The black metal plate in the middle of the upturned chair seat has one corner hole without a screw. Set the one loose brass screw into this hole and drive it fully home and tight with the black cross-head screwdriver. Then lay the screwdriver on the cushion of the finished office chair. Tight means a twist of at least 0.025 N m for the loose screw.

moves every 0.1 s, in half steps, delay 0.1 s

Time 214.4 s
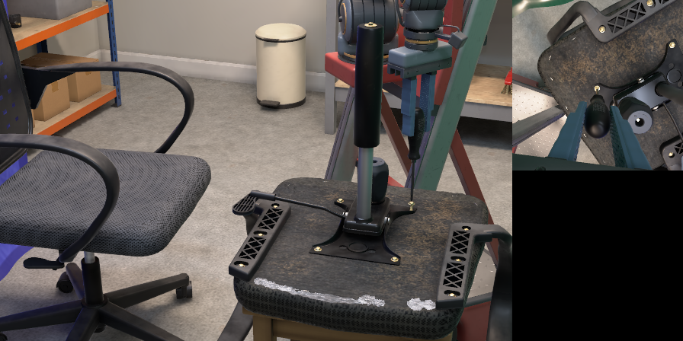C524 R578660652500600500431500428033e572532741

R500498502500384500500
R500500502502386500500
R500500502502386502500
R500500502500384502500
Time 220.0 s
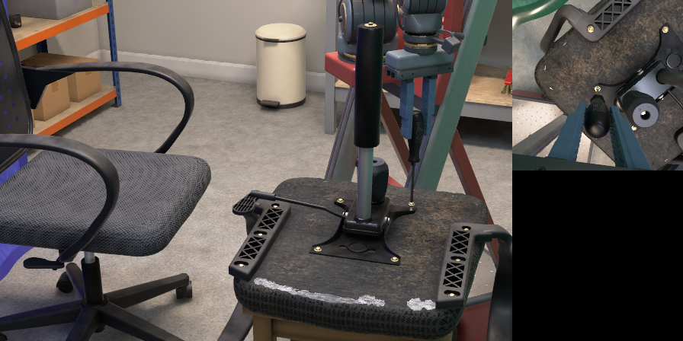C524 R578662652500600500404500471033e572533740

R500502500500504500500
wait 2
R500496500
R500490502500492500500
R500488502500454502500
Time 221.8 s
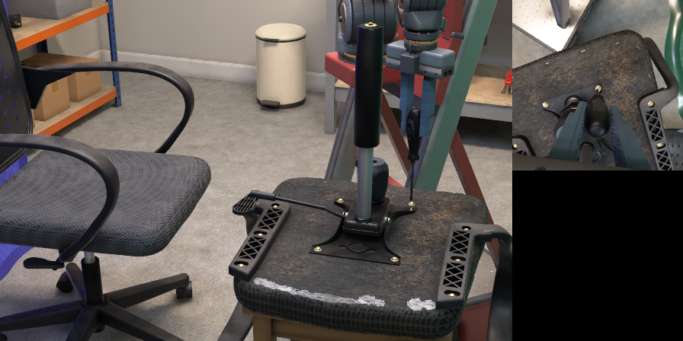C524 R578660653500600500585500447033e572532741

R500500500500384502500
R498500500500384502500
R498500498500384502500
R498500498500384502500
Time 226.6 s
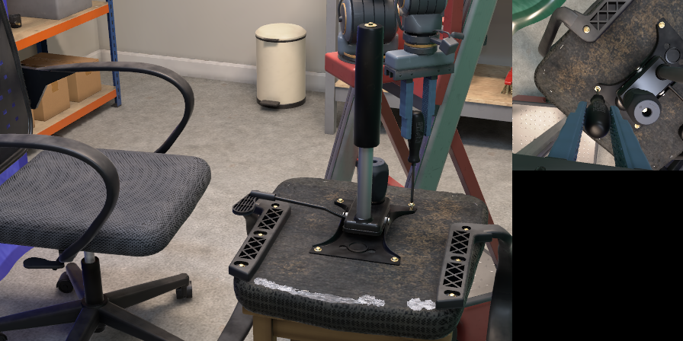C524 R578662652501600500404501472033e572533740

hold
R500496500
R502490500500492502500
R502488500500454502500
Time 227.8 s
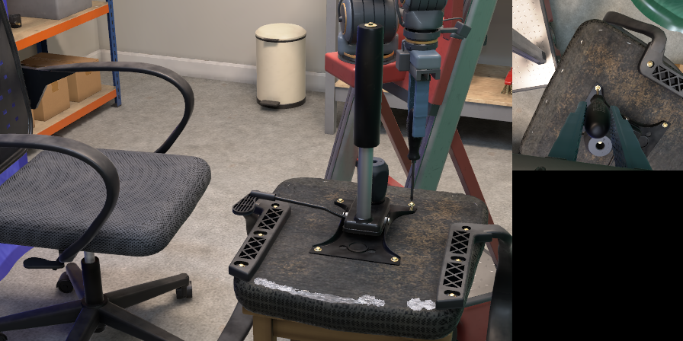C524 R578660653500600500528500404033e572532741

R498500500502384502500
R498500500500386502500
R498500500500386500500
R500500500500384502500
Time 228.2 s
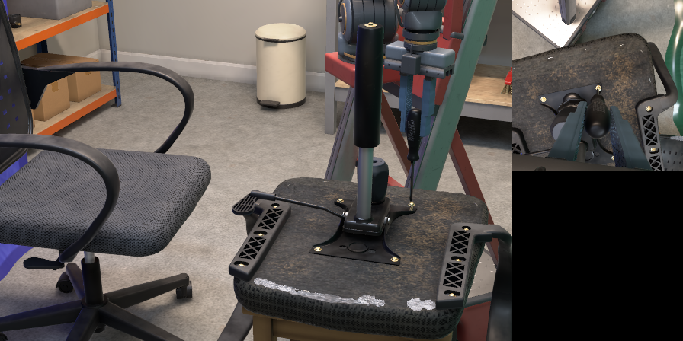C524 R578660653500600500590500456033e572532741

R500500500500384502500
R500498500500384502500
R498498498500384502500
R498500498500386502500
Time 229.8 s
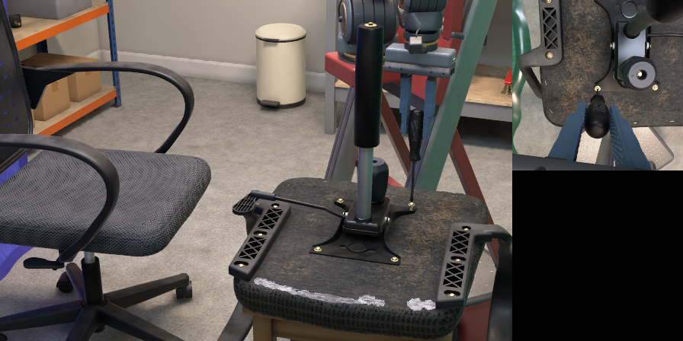C524 R578661652500600500403500526033e572532740

R500510500500482500500
R500510500500542500500
R500504500500588500500
R498504500500610498500
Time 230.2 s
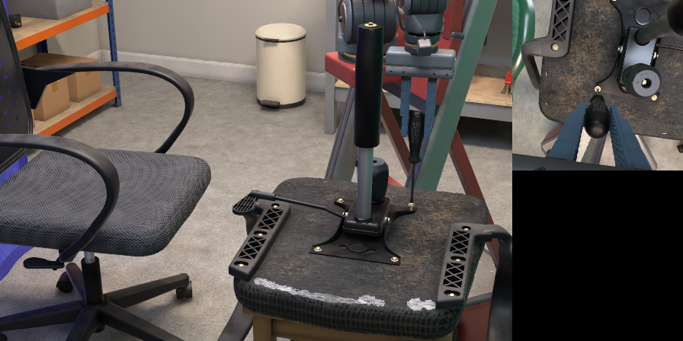C524 R578662652500600500410500544033e572533740

R498504502500616498500
R498504502500618498500
R498504502500618498500
R498504502500618498500
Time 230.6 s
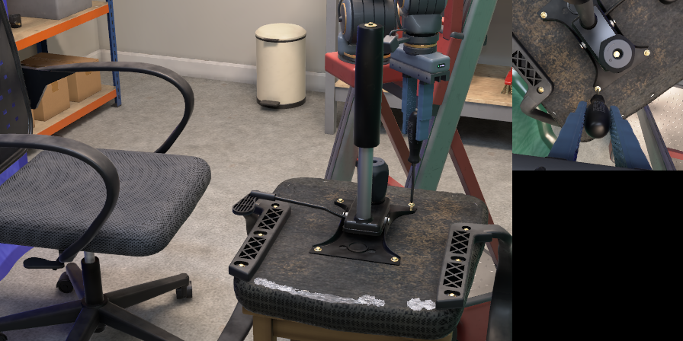C524 R578662652501600500473500596033e572533740

R500504502500618500500
R500504502500618500500
R500504500500618500500
R500504502500616498500
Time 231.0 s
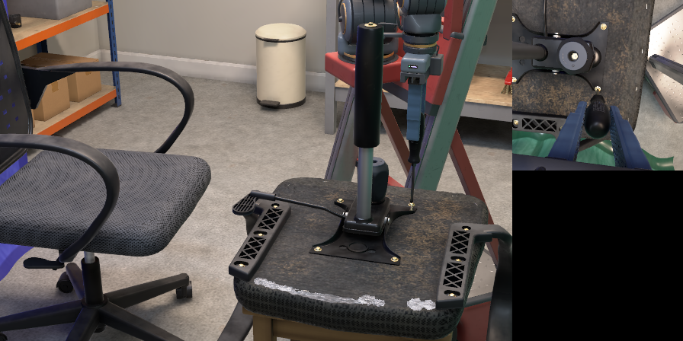C524 R578662652500600500544500590033e572533740

R500502502500618498500
R500502502500616498500
R500504500500616500500
R500504500500618500500
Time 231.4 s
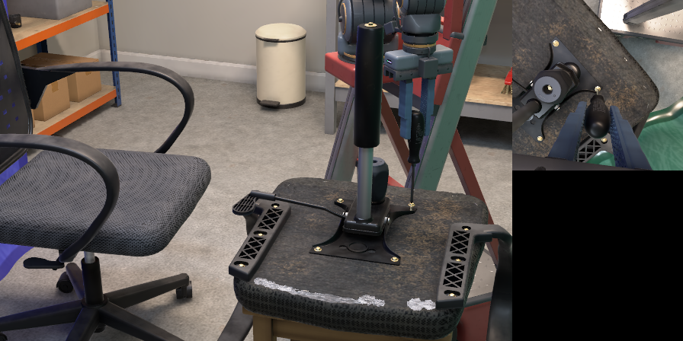C524 R578662653501600500596499528033e572532740

R500504500500618498500
R500502500500616498500
R502502500500618500500
R502502500500618500500
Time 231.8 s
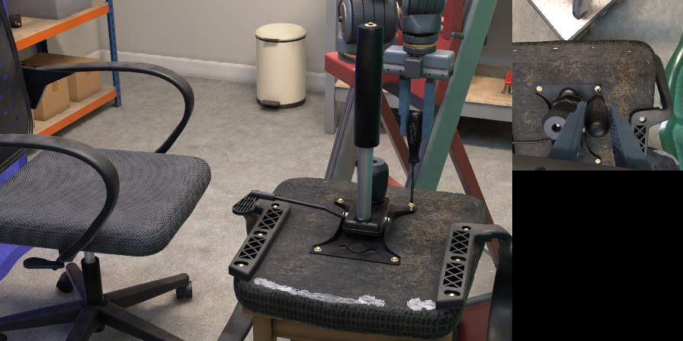C524 R578662653500600500585500447033e572533740

R500502500500616498500
R500502500500614498500
R500502500500616498500
R500502500500616498500
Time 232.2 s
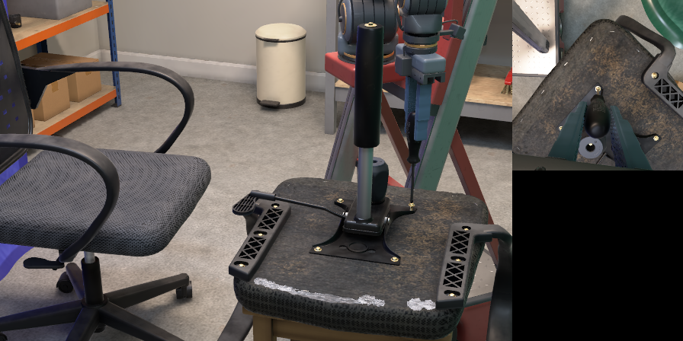C524 R578662653500600500507500400033e572533740

R500502500500616498500
R500502498500618498500
R500502498500618500500
R500502498500616500500
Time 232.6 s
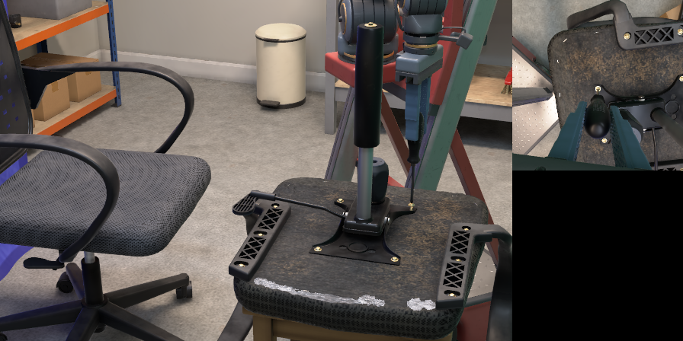C524 R578662652500600500430500429033e572533740

R500502500500608500500
R498502500500570498500
R498502500500526500500
hold
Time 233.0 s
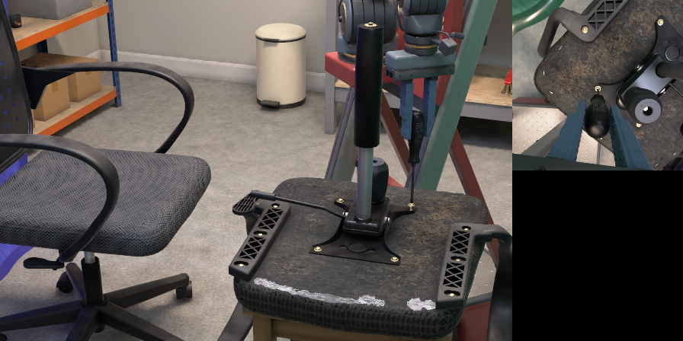C524 R578662652501600500404501472033e572533740

hold
R500496502
R500490502500492500500
R502488502500454500500
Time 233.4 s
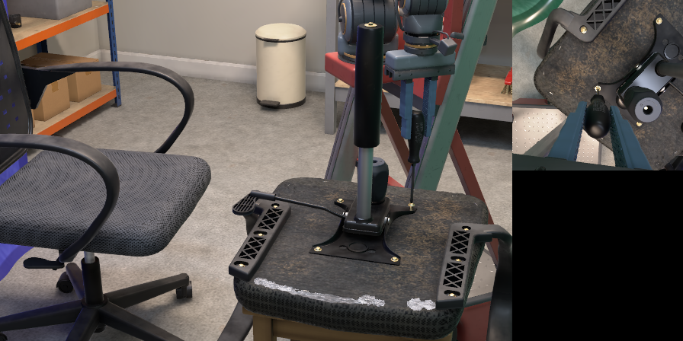C524 R578661652500600500404500471033e572533740

R500494500500412502500
R500498500500390502500
R500500502500384502500
R500498502500384500500
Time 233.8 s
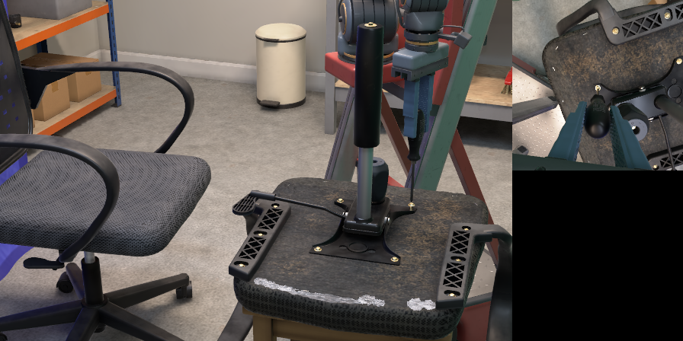C524 R578661653500600500447500415033e572532741

R498498502500386500500
R498500500500386502500
R498500500500384502500
R500500500500384502500
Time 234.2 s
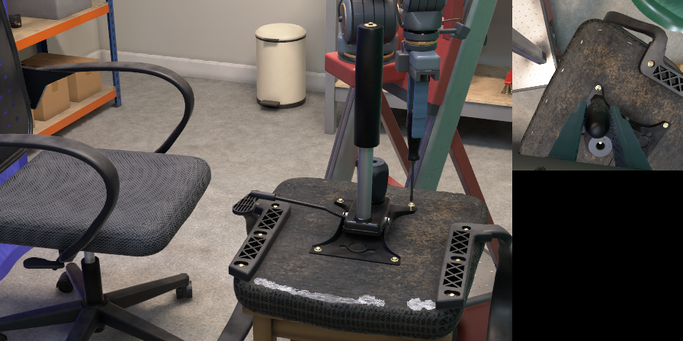C524 R578661653500600500517500402033e572532741

R498500500500384502500
R498498500500386502500
R498498500502386502500
R500500500502384502500
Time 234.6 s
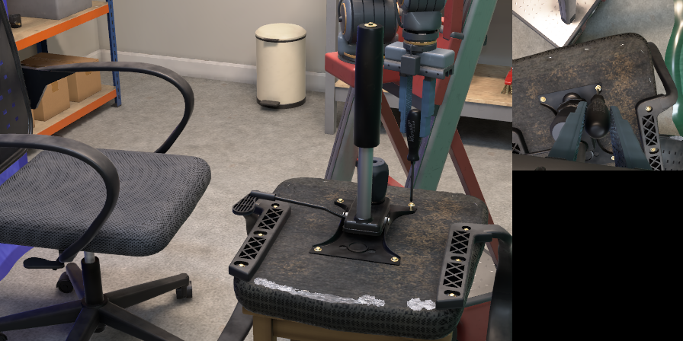C524 R577661653500600500590500456033e572532741

R500500500500384502500
R498498500500384502500
R498498498500386502500
R500500498500386502500
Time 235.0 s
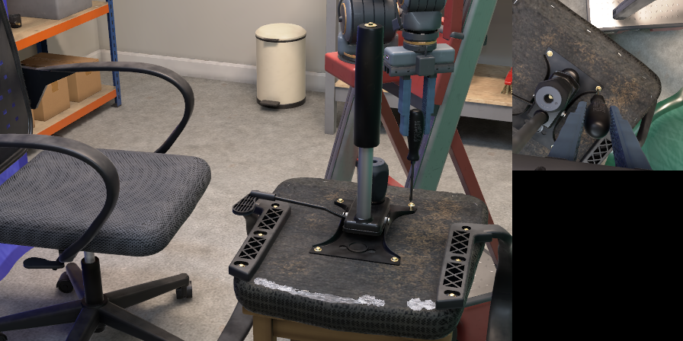C524 R577661652500600500593500537033e572532741

R500500498500384502500
R502500500500384502500
R502500498500384502500
R500500500500386500500
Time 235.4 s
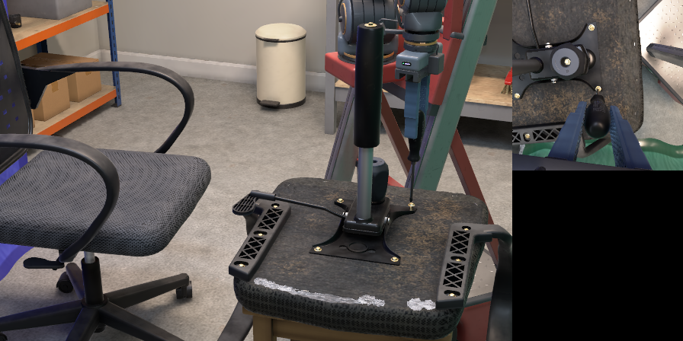C524 R578661652500600500534500594033e572532740

R500500498500384500500
R502498500500384502500
R502498500500384502500
R502498500500384502500
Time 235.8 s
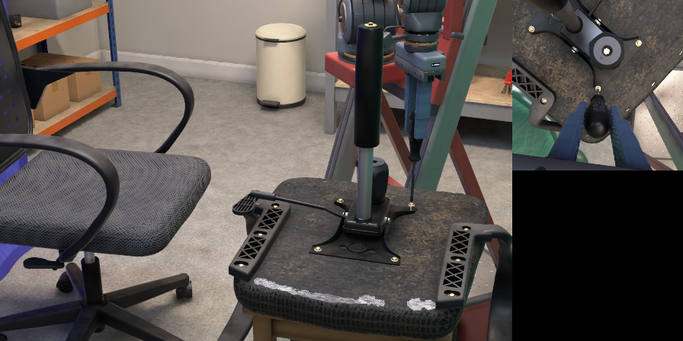C524 R578661652500600500463500593033e572533740

R500500500500384502500
R502500502500384502500
R500500502500392500500
R500506500500432500500
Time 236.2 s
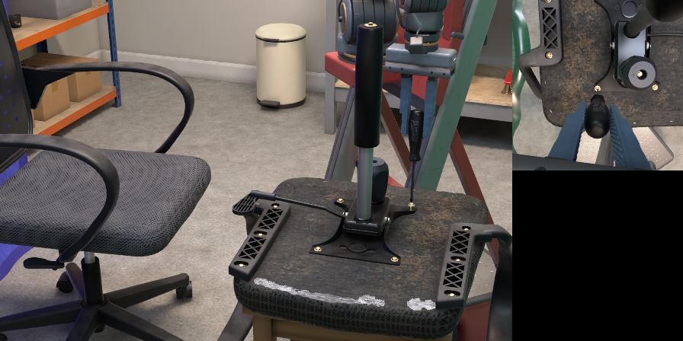C524 R578661652500600500403500526033e572532740

R500510500500482500500
R500508500500542500500
R500504500500588498500
R498504500500610498500
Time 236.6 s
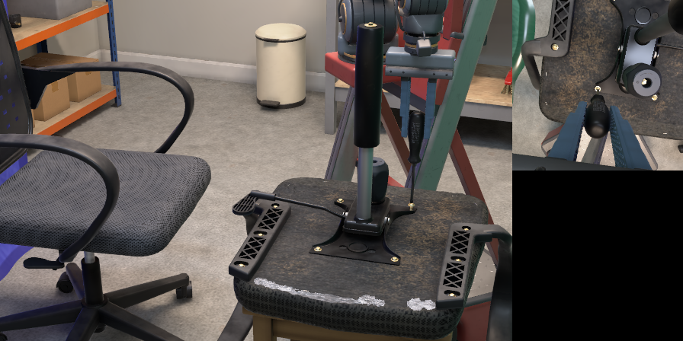C524 R578662652500600500410500544033e572533740

R498504500500616498500
R498504500500618498500
R500504500500616500500
R500504500500616500500
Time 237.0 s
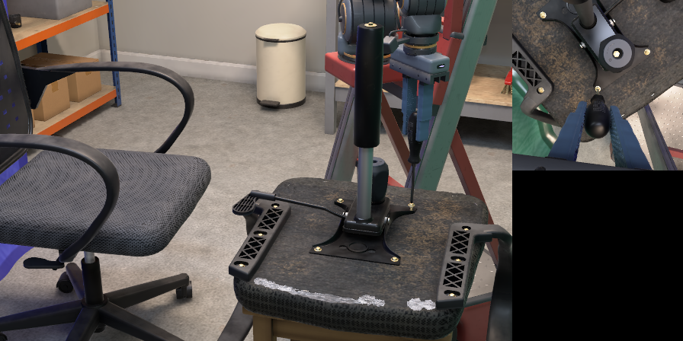C524 R578662652501600500463500593033e572533739

R498504502500616498500
R498504502500618498500
R500504502500616500500
R500504502500618500500
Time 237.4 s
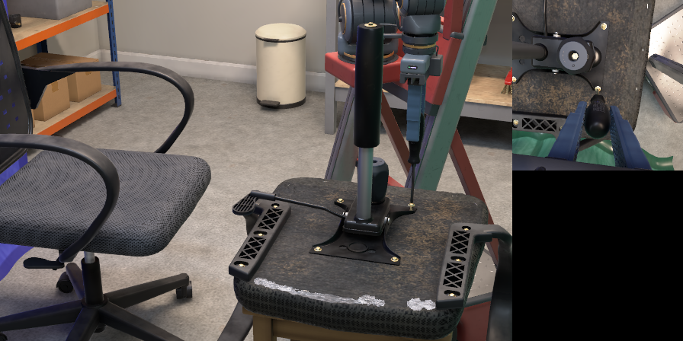C524 R578662652500600500553500585033e572533740

R498504502500616498500
R498504502500616498500
R500504500500616500500
R502504502500618500500
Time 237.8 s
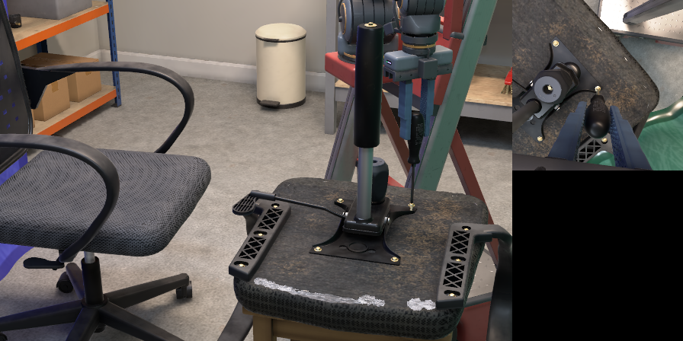C524 R578662653501600500598500517033e572533740

R500504502500618500500
R500504502500616498500
R500502500500616498500
R502502500500616498500
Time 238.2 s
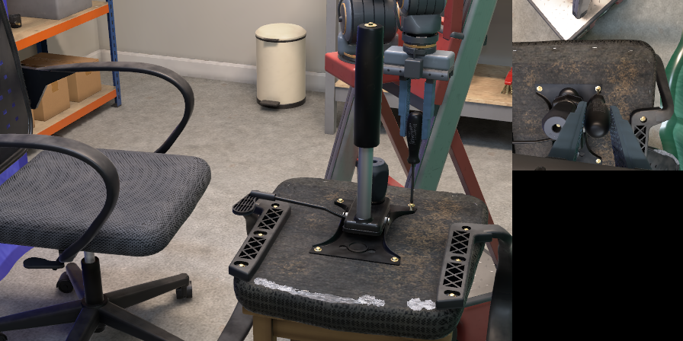C524 R578662653500600500585499447033e572533740

R502502500500618498500
R502502500500618498500
R500502500500618498500
R500502498500616498500
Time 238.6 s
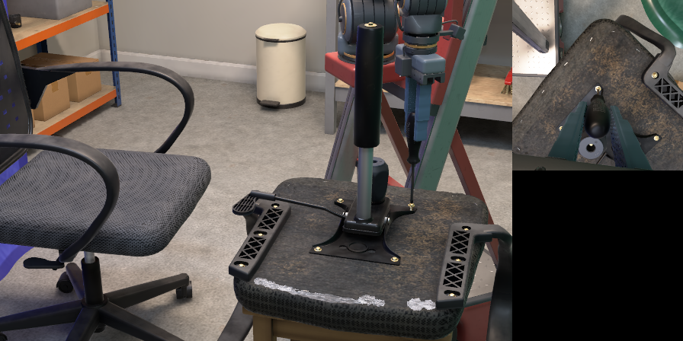C524 R578662653500600500506500400033e572533740

R500502498500616498500
R500502498500614500500
R500502500500616500500
R500504500500616498500
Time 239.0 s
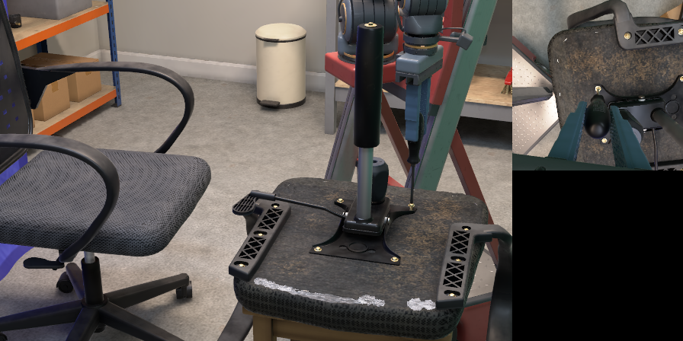C524 R578662652500600500430500429033e572533740

R500504500500608500500
R500502500500568500500
R500502500500526500500
hold
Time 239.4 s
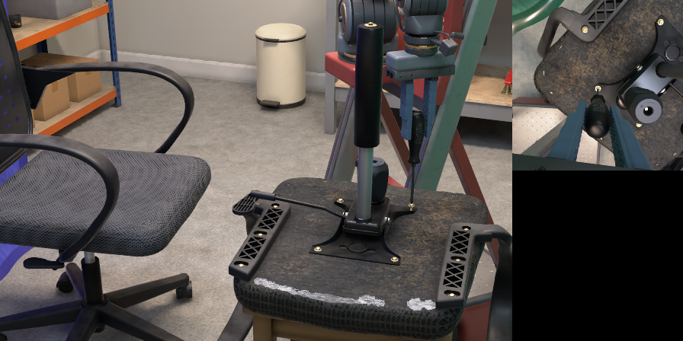C524 R578662652500600500404500473033e572533740

hold
R500496500
R500490502500492500500
R500488502500454502500
R500492502500412502500
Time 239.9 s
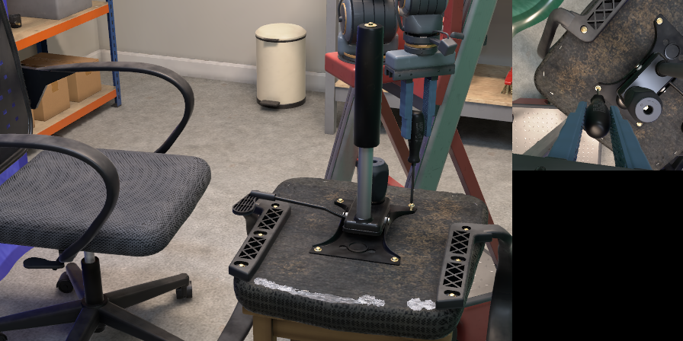C524 R578661653500600500405500468033e572532741

R500498500500388502500
R500500502500384500500
R500500502500384500500
R498498500500386502500
